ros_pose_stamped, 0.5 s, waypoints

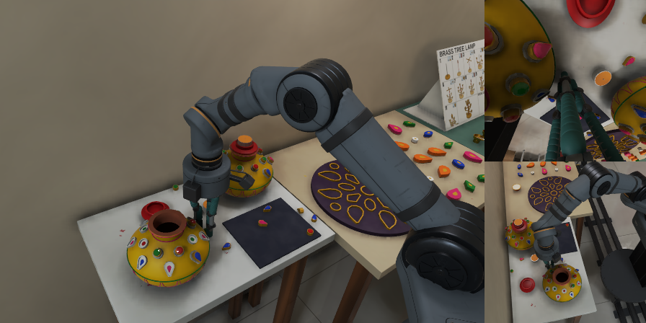R 594 42 779, 0 -1 -100, 100 1 0, 15. Base. Camera 69 353 1426, 64 -49 -59, -56 -82 7
pose: {position: {x: 0.5936, y: 0.0417, z: 0.7786}, orientation: {x: 0.703, y: 0.711, z: -0.001, w: 0.004}}
gripper: {position: 0.0149}
base: {forward: 0.0000, left: 0.0000, turn_left: 0.000}

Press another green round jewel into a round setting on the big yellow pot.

pose: {position: {x: 0.5909, y: 0.0412, z: 0.7946}, orientation: {x: 0.694, y: 0.720, z: 0.008, w: 0.006}}
gripper: {position: 0.0003}
base: {forward: 0.0000, left: -0.0005, turn_left: 0.000}
